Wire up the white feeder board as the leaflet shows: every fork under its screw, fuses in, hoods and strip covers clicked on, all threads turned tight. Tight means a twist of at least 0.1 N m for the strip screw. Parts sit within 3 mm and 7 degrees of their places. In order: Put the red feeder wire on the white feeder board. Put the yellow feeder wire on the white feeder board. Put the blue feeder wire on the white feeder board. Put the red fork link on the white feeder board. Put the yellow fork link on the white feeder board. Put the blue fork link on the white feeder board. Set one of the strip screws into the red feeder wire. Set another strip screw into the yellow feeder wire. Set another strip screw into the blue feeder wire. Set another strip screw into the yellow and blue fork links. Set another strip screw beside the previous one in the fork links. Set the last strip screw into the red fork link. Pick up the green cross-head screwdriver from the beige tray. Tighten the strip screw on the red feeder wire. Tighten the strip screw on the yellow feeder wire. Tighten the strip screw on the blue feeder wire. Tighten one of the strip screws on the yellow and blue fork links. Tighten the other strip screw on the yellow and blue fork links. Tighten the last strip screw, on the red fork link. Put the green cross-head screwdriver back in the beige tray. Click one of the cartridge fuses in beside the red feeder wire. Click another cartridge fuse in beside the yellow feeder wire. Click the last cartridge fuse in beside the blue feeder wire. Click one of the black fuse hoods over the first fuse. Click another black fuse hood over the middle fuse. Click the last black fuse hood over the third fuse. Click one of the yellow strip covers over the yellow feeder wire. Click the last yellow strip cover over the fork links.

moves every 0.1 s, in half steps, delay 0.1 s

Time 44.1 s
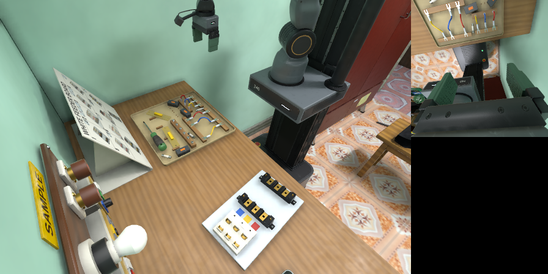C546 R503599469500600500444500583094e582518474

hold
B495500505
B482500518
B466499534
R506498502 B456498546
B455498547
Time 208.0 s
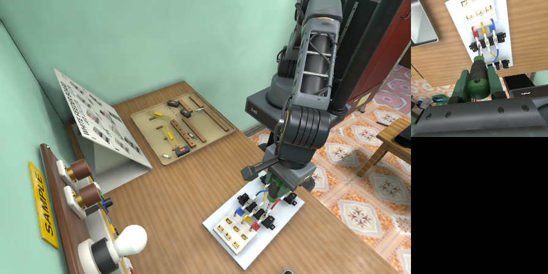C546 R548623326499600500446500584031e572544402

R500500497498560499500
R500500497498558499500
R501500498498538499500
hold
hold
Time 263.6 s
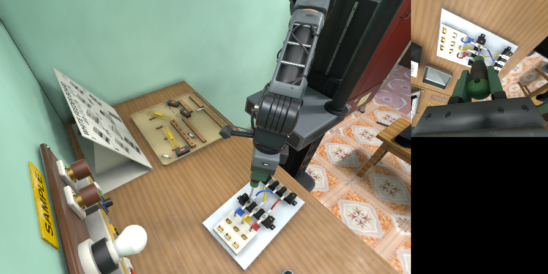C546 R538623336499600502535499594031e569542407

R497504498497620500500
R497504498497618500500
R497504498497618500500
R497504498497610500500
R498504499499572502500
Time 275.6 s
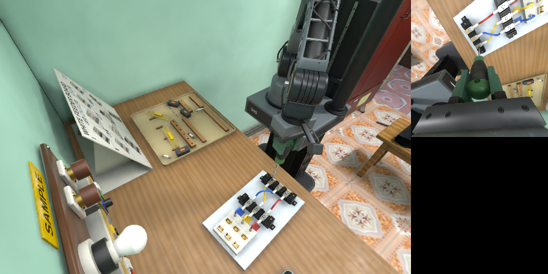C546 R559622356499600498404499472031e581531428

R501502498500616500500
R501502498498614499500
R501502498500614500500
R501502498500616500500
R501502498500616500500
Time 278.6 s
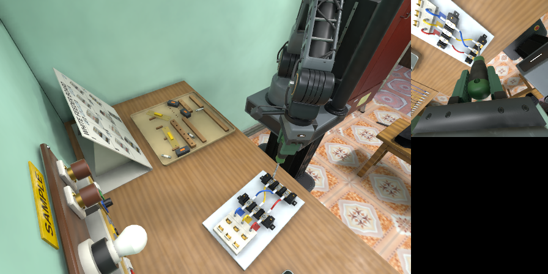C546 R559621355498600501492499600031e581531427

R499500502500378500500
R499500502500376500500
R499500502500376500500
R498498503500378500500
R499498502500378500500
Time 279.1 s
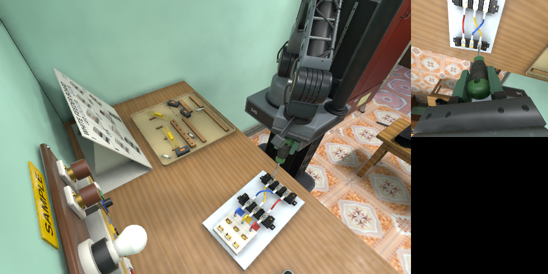C546 R559621356498600499407499537031e581531428

R497500500500378500500
R497500500500376500500
R497500500500376500500
R498500499500376500500
R498500499500376500500
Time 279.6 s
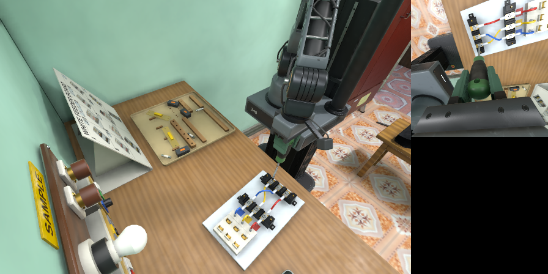C546 R559621356501600498426499432031e581531428

R498500499500386500500
R498506499500426500500
R500512500500480500500
R500510500500542500500
R502504501500590500500
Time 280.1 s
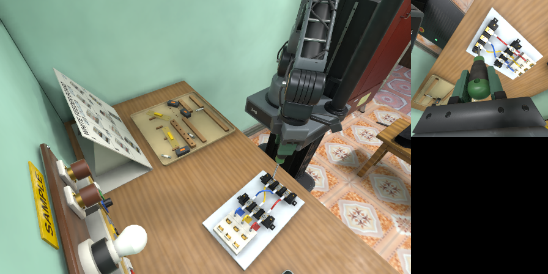C546 R558622356502600499493499400031e580531427

R502504501500614500500
R502504501500618500500
R502502501500620500500
R502502501500618500500
R503502500500618500500
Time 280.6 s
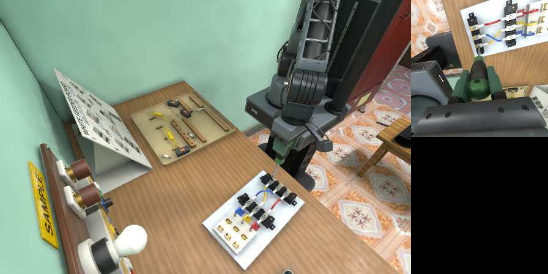C546 R558623356500600498415499447031e580531427

R503502500500618500500
R503502500500618500500
R503502500498618499500
R501502498498618499500
R501502498500618500500
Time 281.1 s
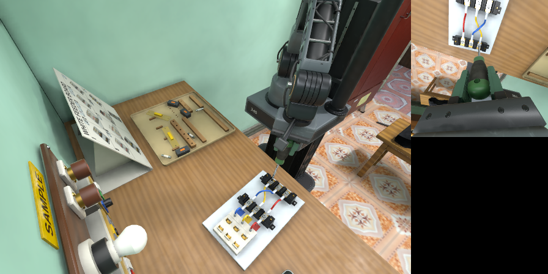C546 R559623356498600499413498550031e581531427

R500502497500618500500
R500502497500618500500
R500502497499618502500
R500502497499618502500
R498502499497616500500
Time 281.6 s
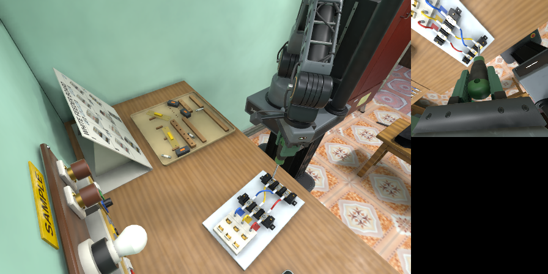C546 R559623355498600502503498600031e580531425

R498502499497618500500
R498502499500618500500
R497502498500618500500
R497502500500616500500
R497502500499608502500
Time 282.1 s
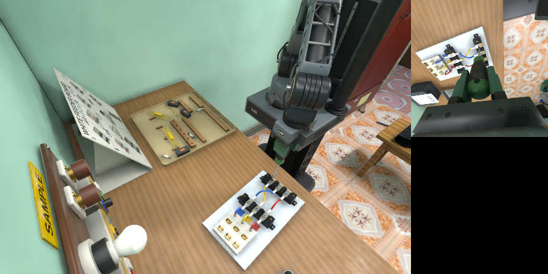C546 R559623355500600503589498546031e580532425

R499502502499570502500
hold
R500502500500504500500
hold
R500500500500496500500
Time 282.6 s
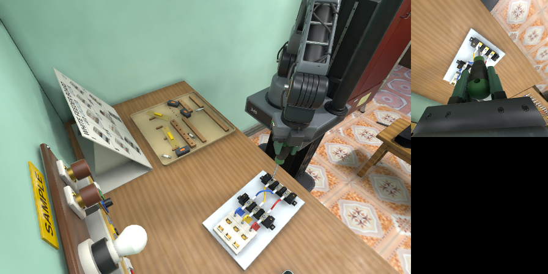C546 R559623355501600502600499495031e580532425

R500494500500474500500
R500488500500446500500
R501488498500414500500
R503494500500392500500
R502498501500380500500
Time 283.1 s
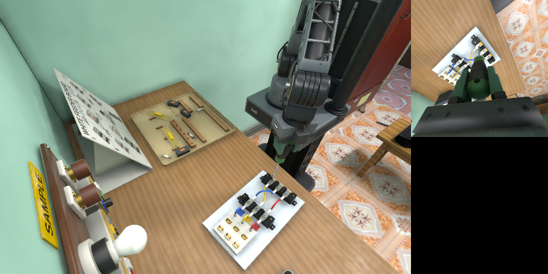C546 R559621355500600503595499531031e580531425

R502500501500376500500
R502500501501378498500
R502500501501378498500
R500498503500378500500
R500498503500378500500
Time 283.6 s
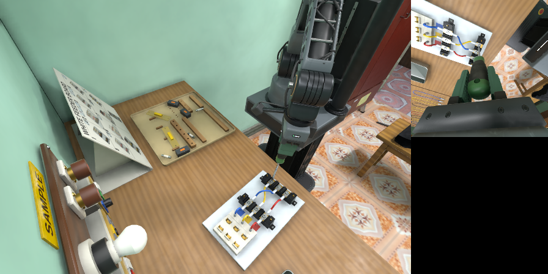C546 R559621355499600502515498599031e581531426

R500500503500378500500
R499500502500376500500
R498500503500378500500
R498500503500378500500
R499500502502376501500
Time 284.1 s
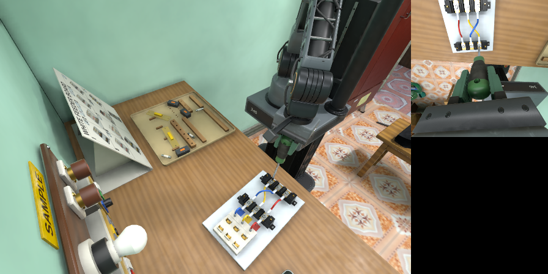C546 R559621356498600499418499557031e581531428

R499498502502376501500
R497498500500378500500
R497500500501378498500
R498500499500378500500
R498500499500378500500
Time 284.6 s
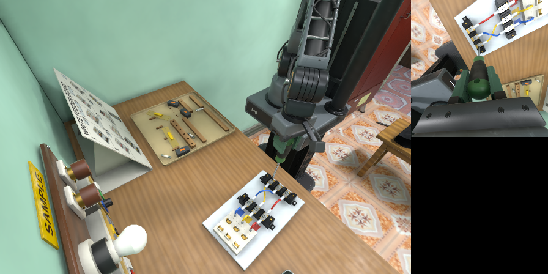C546 R559621356500600498413499450031e581531428

R498498499500376500500
R498500499500386500500
R498508499500428500500
R500514500500480500500
R499510502500542500500
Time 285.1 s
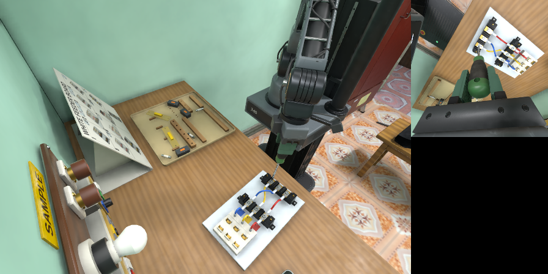C546 R558622356502600499493499400031e580531427

R500506503500590500500
R502506504501614498500
R503506502501618498500
R503506502501618498500
R504506501501618498500
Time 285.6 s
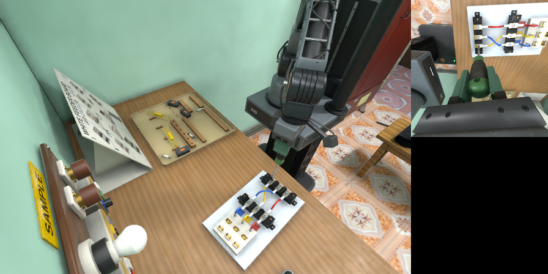C546 R558622356500600497428498431031e580531428

R503506500501620498500
R503506500500620497500
R503506500498620499500
R504506498498620499500
R502506497498620499500
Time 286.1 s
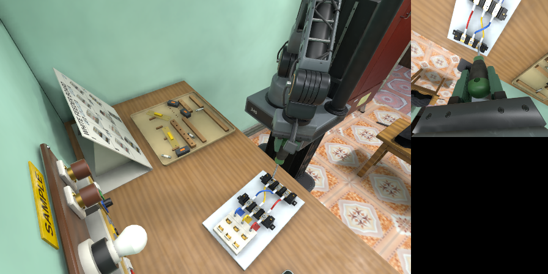C546 R559622356498600499404498530031e581531427

R502506497498618499500
R502506497498618499500
R501506496497620500500
R500506497497620500500
R500506497497620500500
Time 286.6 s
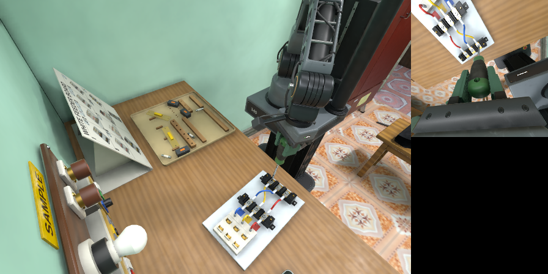C546 R559622355497600502480497598031e581531426

R498506496497618500500
R497506498497620500500
R497506498497620500500
R497506498499620502500
R498506499499618502500
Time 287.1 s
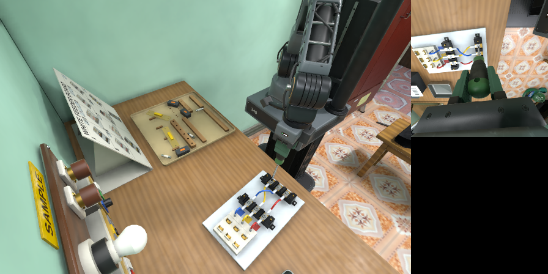C546 R559623355500600503577498564031e580532425

R497506500499612502500
R497506500499572502500
R498506499499528502500
hold
hold
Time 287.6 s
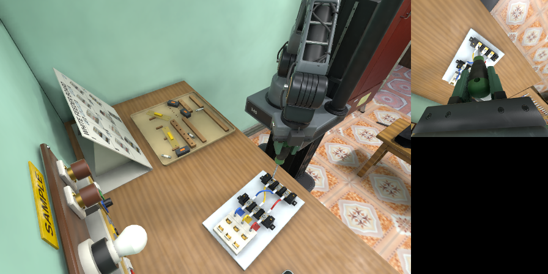C546 R559623355502600502600498496031e580532425

R498496499499476502500
R500488500499446502500
R500488500499416502500
R502494501500392500500
R503498500502380501500
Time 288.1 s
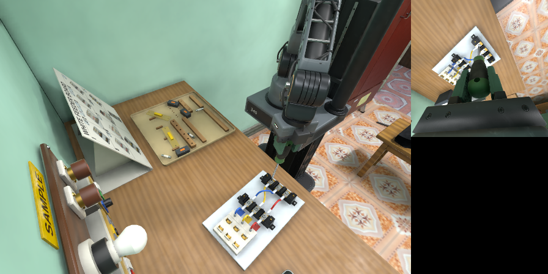C546 R559621355501600502595499530031e580531426

R503498500500378500500
R503500502501378498500
R500500503501376498500
R500500503500376500500
R500500503500378500500
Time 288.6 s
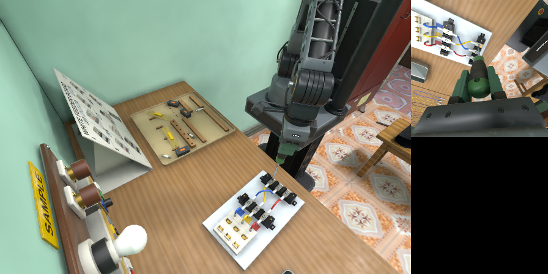C546 R559621355499600502515498599031e581531426

R500500503500378500500
R499498502500378500500
R498498503500378500500
R498500503500378500500
R499500502502378501500
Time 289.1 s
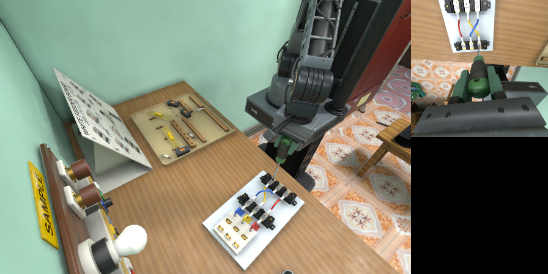C546 R559621356498600499417499556031e581531428

R497500500502376501500
R497500500500378500500
R497500500500378500500
R498498499500376500500
R498498499500376500500
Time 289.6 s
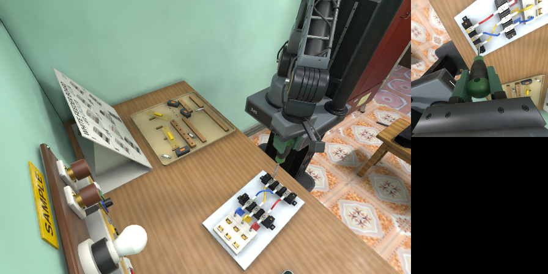C546 R559621356500600498413499450031e581531428

R498500499500378500500
R498502499500386500500
R498508499500428500500
R500512500500480500500
R502510501500542500500
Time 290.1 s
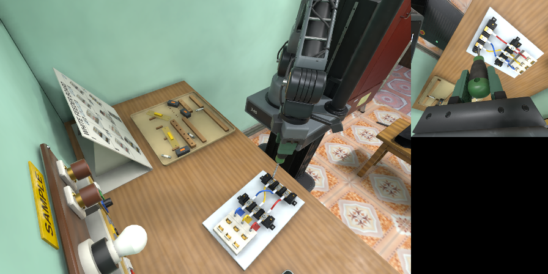C546 R558622356502600499493499400031e580531427

R500504503500590500500
R500502503501612498500
R502502501501618498500
R503502502501616498500
R504502501501616498500
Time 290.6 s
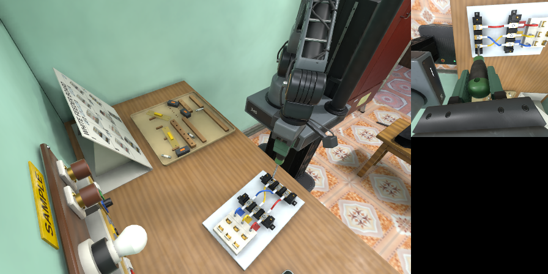C546 R558623356500600498428498431031e580531428

R503502500501618498500
R503502500501618498500
R503502500498616499500
R503502500498618499500
R502502497498618499500
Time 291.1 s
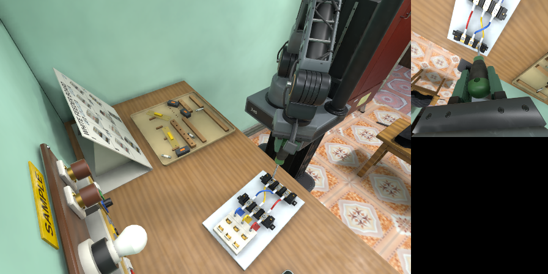C546 R559623356497600499405498530031e581531427

R502502497498618499500
R502502497498618499500
R500502497498616499500
R500502497498616499500
R500502497497618500500
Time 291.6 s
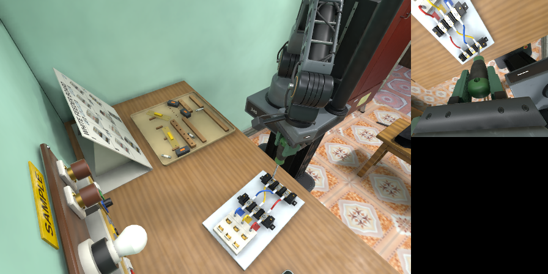C546 R559623356497600502481497598031e581531426

R500502497497618500500
R498502496497618500500
R497502498499618502500
R497502498499616502500
R496502499499616502500
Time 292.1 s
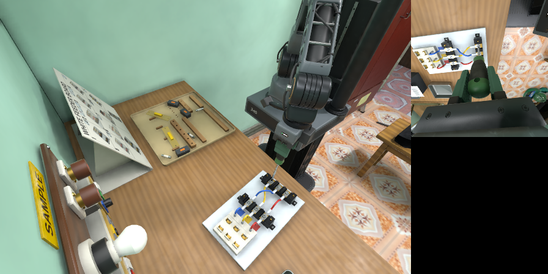C546 R559623355500600503577498563031e580532425

R496502499499608502500
R497502500499570502500
R498502499499526502500
hold
R498502499
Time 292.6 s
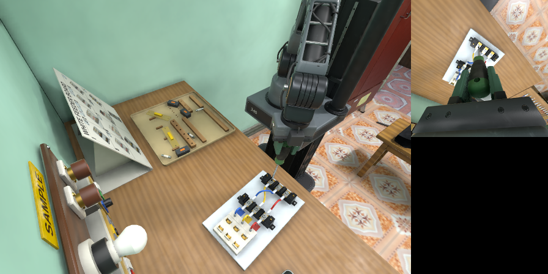C546 R559623355502600502600498495031e580532425

R500500500499496502500
R500494500499474502500
R500488500499446502500
R500488500499416502500
R503494500500392500500
